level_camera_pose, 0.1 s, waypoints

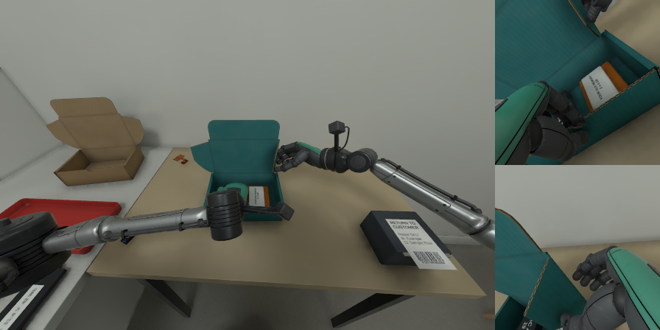R 94 324 411, -85 53 0, 1 1 100, 47, tips 14 17 124, 21 79 126, 4 78 125, -13 78 122, -27 80 109. L -19 402 283, 0 99 14, -2 14 -99, 0, tips 15 -39 123, 20 -51 124, 5 -51 125, -12 -51 122, -28 -52 109. Base. Head 0 29. Camera 453, 0 63 77, 100 0 0
R524581353415553500501501600047t500500500i500500500m500500500r500500500l500500500 L495601321500599514498514401000t500500500i500500500m500500500r500500500l500500500 B500500500 E500500

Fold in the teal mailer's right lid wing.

R519581354415553500501501600036t501505500i500493500m500493500r500492500l500495500 L495602321499599514499514401000t505465480i500517491m500510494r500506497l502502499 E496500
